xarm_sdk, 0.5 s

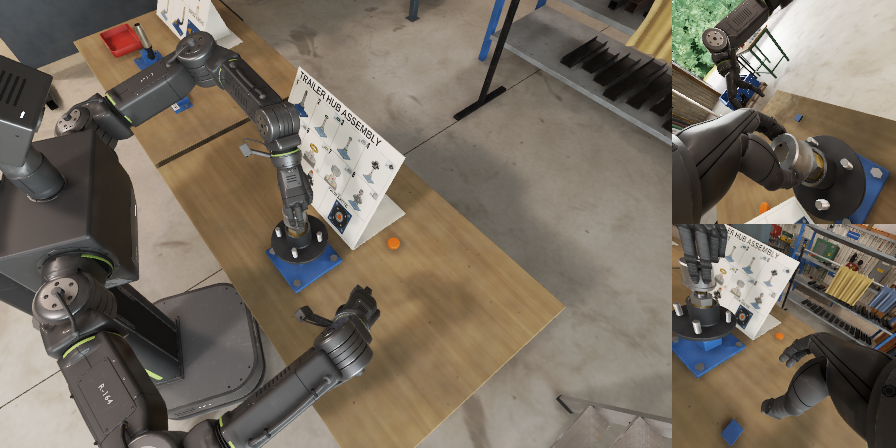R 518 -305 181, -20 28 -94, 82 57 0, 55, tips 13 6 105, 20 73 105, 6 73 105, -8 34 55, -18 33 50. L 470 -69 215, 0 0 -100, 0 100 0, 42, tips 12 -12 105, 20 -66 105, 5 -67 105, -8 -36 47, -18 -35 43. Base. Camera 444 -573 936, 13 52 -84, 96 -29 -3
right.set_servo_cartesian([517.8, -304.7, 181.3, -180.0, -20.1, 124.7])
right.set_gripper_position(575)
right.move_thumb(12.7, 5.6, 104.5)
right.move_index(19.9, 72.6, 105.3)
right.move_middle(5.7, 73.0, 105.3)
right.move_ring(-8.0, 33.7, 55.5)
right.move_little(-18.2, 32.6, 49.6)
left.set_servo_cartesian([469.8, -69.3, 214.5, 179.9, -0.3, 179.7])
left.set_gripper_position(440)
left.move_thumb(12.5, -12.2, 104.5)
left.move_index(19.6, -66.1, 105.4)
left.move_middle(4.7, -66.9, 105.1)
left.move_ring(-8.4, -35.7, 47.2)
left.move_little(-18.3, -34.9, 43.1)
base.move(0.0, 0.0, 0.0)

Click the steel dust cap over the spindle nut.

right.set_servo_cartesian([517.8, -304.5, 181.4, -179.9, -20.1, 124.7])
right.set_gripper_position(574)
right.move_thumb(12.6, 5.7, 104.5)
right.move_index(19.9, 72.1, 105.3)
right.move_middle(5.7, 72.8, 105.3)
right.move_ring(-8.0, 34.1, 55.1)
right.move_little(-18.0, 32.7, 49.0)
left.set_servo_cartesian([469.2, -69.1, 179.3, 179.9, -0.3, 179.7])
left.set_gripper_position(286)
left.move_thumb(15.0, -45.1, 94.3)
left.move_index(18.0, -48.5, 102.1)
left.move_middle(5.2, -49.2, 100.1)
left.move_ring(-8.4, -35.9, 47.1)
left.move_little(-18.0, -34.9, 43.0)
base.move(0.0, -0.1, 0.0)
